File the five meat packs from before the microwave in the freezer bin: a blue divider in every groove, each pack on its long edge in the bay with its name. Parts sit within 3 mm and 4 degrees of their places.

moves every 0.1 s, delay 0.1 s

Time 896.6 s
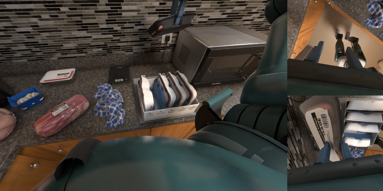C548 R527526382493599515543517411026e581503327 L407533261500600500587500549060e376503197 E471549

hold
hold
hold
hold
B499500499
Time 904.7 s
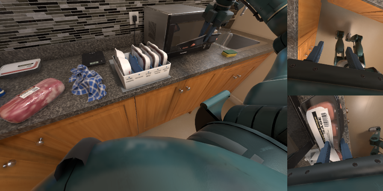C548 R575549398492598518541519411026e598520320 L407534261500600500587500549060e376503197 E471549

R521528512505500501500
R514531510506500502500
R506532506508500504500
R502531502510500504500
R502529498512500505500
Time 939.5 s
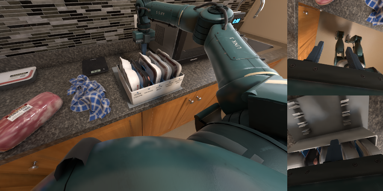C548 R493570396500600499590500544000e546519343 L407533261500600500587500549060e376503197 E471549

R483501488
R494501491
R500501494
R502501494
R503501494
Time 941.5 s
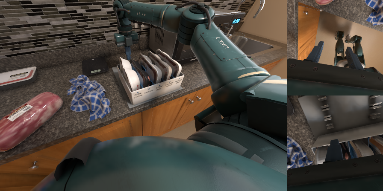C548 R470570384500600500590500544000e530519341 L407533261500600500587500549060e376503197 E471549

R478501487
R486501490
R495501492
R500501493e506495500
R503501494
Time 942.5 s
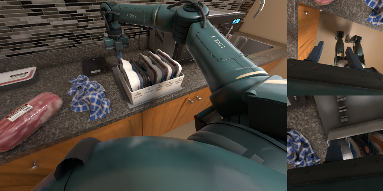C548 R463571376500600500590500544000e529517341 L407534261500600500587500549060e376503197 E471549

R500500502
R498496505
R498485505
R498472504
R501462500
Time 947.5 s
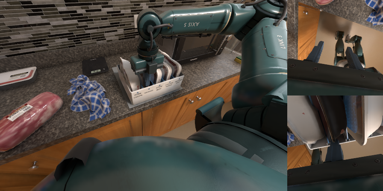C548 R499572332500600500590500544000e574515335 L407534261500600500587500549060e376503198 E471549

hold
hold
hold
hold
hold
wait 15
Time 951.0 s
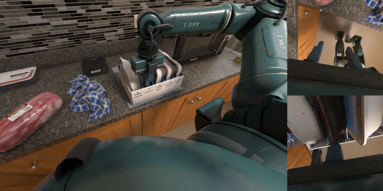C548 R499572332500600500590500544000e574515335 L407534261500600500587500549060e376503198 E471549

hold
hold
hold
hold
hold
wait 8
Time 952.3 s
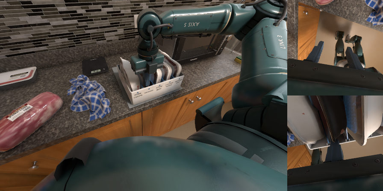C548 R499572332500600500590500544000e574515335 L407534261500600500587500549060e376503198 E471549

hold
hold
hold
hold
hold
hold
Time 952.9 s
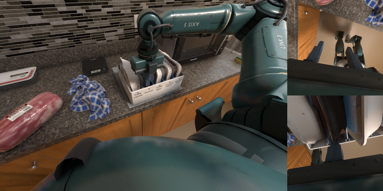C548 R499572332500600500590500544000e574515335 L407534261500600500587500549060e376503198 E471549

hold
hold
hold
hold
hold
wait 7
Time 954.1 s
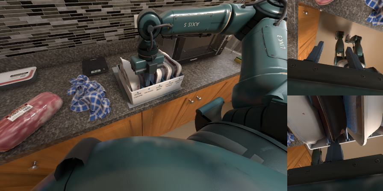C548 R499572332500600500590500544000e574515335 L407534261500600500587500549060e376503198 E471549

hold
hold
hold
hold
hold
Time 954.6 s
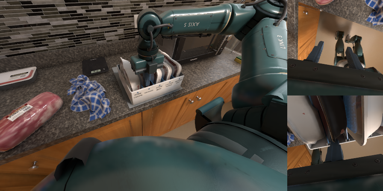C548 R499572332500600500590500544000e574515335 L407534261500600500587500549060e376503198 E471549

hold
hold
hold
hold
hold
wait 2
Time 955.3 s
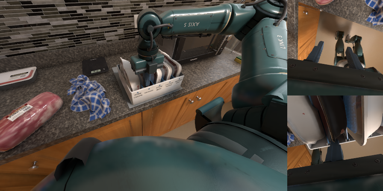C548 R499572332500600500590500544000e574515335 L407534261500600500587500549060e376503198 E471549

hold
hold
hold
hold
R501499498
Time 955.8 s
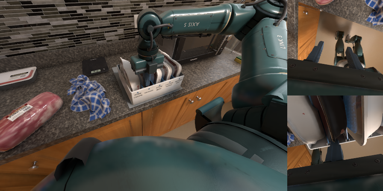C548 R499572332500600500590500544000e574515335 L407534261500600500587500549060e376503198 E471549

R502497495
R504491492
R505483490500500500510e504489494
R504470493500500500507e504486493
R504461497501500501528e505486492
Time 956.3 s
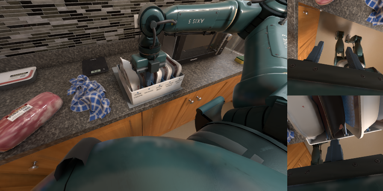C548 R501568329500600500590500543001e576512334 L407534261500600500587500549060e376503197 E471549

R509459500505500502500
R516461501509500504540
R523465502512500505540
R525469503513500506540
R520478503510500505540
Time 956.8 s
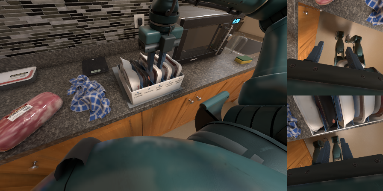C548 R507548330495599512590500543033e584508328 L407534261500600500587500549060e376503198 E471549

R513486502507500503538
R506493502
hold
R500500500
hold
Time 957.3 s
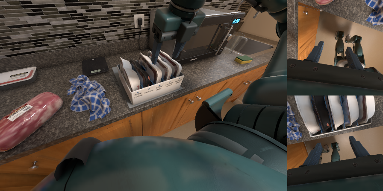C548 R513541331489597523590500543078e591510323 L407534261500600500587500549060e376503197 E471549

hold
hold
hold
hold
hold
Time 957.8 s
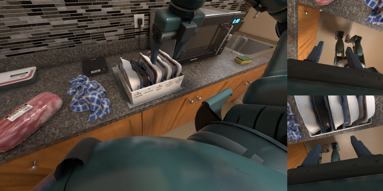C548 R513541331489597522590500543080e591510323 L407533261500600500587500549060e376503197 E471549

hold
hold
hold
hold
hold
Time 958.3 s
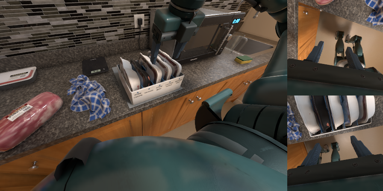C548 R513541331489597522590500543080e591510323 L407533261500600500587500549060e376503197 E471549

hold
hold
hold
hold
hold
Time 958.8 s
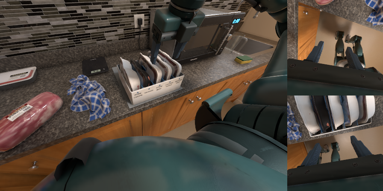C548 R513541331489597522590500543080e591510323 L407533261500600500587500549060e376503197 E471549

hold
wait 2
R498502500500500500495
R496505499498500499478
R492510498496500498500
R489513498494500497471
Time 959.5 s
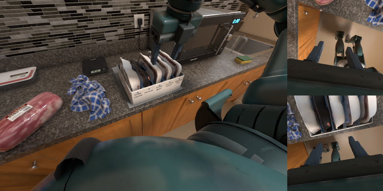C548 R512542330490597521590500543065e590510324 L407533261500600500587500549060e376503198 E471549

R487515498494500497500
R487516498493500497471
R487516498493500497500
R487516498493500497475e485496508
R487517498494500498500
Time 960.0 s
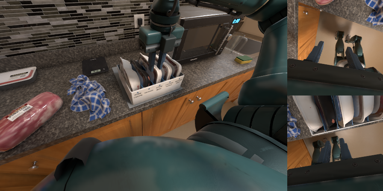C548 R506550329496600509590499543020e582509329 L407533261500600500587500549060e376503197 E471549

R489518498494499498485
R492520499495499498500
R494522500497500499500
R496525500
R498527501500500500500
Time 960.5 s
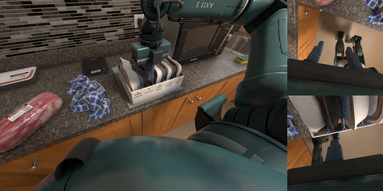C548 R501563328500600500590500544000e576511333 L407534261500600500587500549060e376503197 E471549

R499527502
R499524503
R499515504
R498506505
R497501506
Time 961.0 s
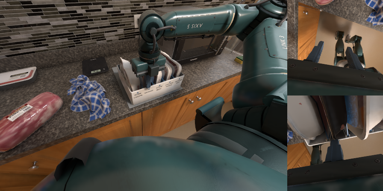C548 R500572330500600500590500544000e575515335 L407534261500600500587500549060e376503197 E471549

R497500506
R497500506e497496500
R497500506
R498499505
R499500504
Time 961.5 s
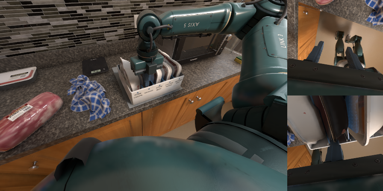C548 R499572332500600500590500544000e574514335 L407534261500600500587500549060e376503198 E471549

hold
hold
R501499499
R502497496
R504493492
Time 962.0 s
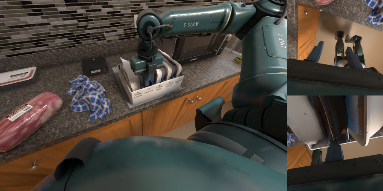C548 R499572332500600500590500544000e574514335 L407534261500600500587500549060e376503198 E471549

R506487489
R505473491
R504461495501500500526
R508457499504500502500
R515459501508500504540
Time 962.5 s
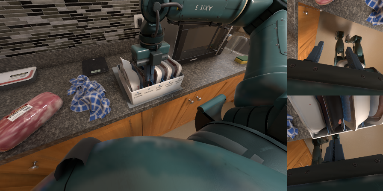C548 R501559329499600502590500544007e576510333 L407534261500600500587500549060e376503197 E471549

R523463502512500505540
R527467503514500506540
R522476503511500505540e525503483
R514485502507500503540e516502488
R506493501503500501532
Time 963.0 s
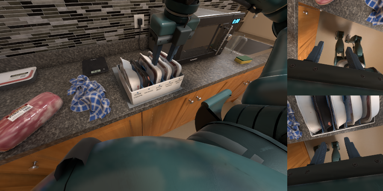C548 R512542330489597522590500544052e589510325 L407534261500600500587500549060e375503198 E471549

R502498501501500500500
hold
hold
hold
hold
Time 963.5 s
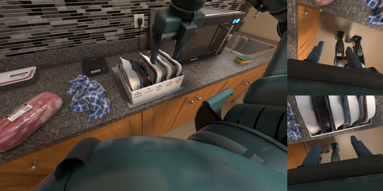C548 R513541330489597523590500544080e591510323 L407533261500600500587500549060e376503198 E471549

hold
hold
hold
hold
hold
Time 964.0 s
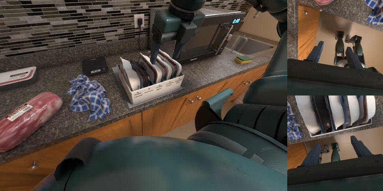C548 R513541330489597523590500544080e591510323 L407533261500600500587500549060e376503197 E471549

done
